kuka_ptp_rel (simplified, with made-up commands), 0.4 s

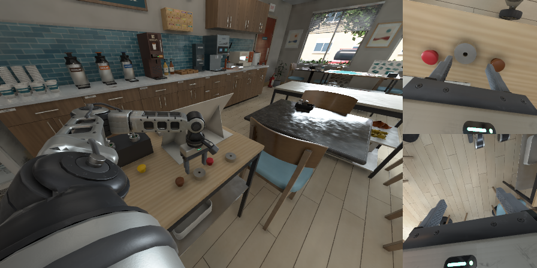R joints -6 137 42 99 -36 105 -142, 312 -256 445, 0 0 -100, 0 100 0, 110. L joints 46 82 -56 114 81 -84 116, 355 382 61, -1 0 -100, -100 9 1, 74. Torso joints 385. Base. Head 48 32. Camera 100 66 479, 57 63 -54, 74 -67 0

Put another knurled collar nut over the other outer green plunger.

R: PTP_REL {A1 -0.05, A2 0.01, A3 -0.01, A4 -0.04, A5 -0.02, A6 -0.01, A7 -0.03}
L: PTP_REL {A1 -0.73, A2 -3.00, A3 -0.77, A4 -1.87, A5 -2.19, A6 0.53, A7 3.44}
